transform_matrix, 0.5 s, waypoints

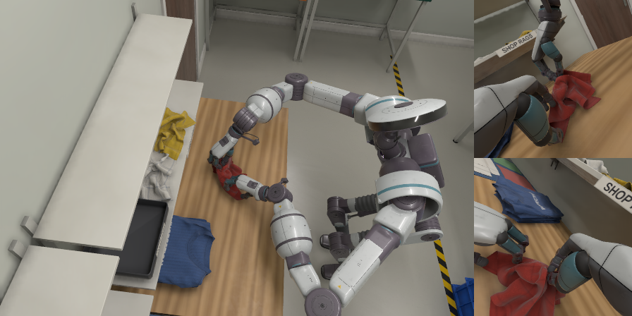R 793 -30 863, 1 0 -100, 82 57 1, 0, tips 22 51 151, 30 70 154, 6 69 153. L 707 73 815, 38 -15 -91, -85 33 -40, 55, tips 21 -21 153, 30 -96 154, 6 -96 155. Base. Camera 713 890 2194, 1 -59 -81, -99 -10 7
right matrix: -0.574 0.819 0.013 0.793 0.819 0.574 0.000 -0.030 -0.007 0.010 -1.000 0.863; gripper: 0.000; thumb: 0.022 0.051 0.151; index: 0.030 0.070 0.154; middle: 0.006 0.069 0.153
left matrix: -0.365 -0.852 0.375 0.707 -0.931 0.333 -0.149 0.073 0.002 -0.404 -0.915 0.815; gripper: 0.055; thumb: 0.021 -0.021 0.153; index: 0.030 -0.096 0.154; middle: 0.006 -0.096 0.155
base: 0.000 0.000 0.000

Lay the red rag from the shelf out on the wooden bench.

right matrix: -0.574 0.819 0.012 0.814 0.819 0.574 -0.001 -0.024 -0.008 0.010 -1.000 0.885; thumb: 0.024 0.070 0.144; index: 0.029 0.054 0.148; middle: 0.006 0.064 0.151
left matrix: -0.365 -0.850 0.379 0.707 -0.931 0.333 -0.149 0.074 0.001 -0.407 -0.913 0.811; gripper: 0.062; thumb: 0.021 -0.014 0.153; middle: 0.006 -0.095 0.155
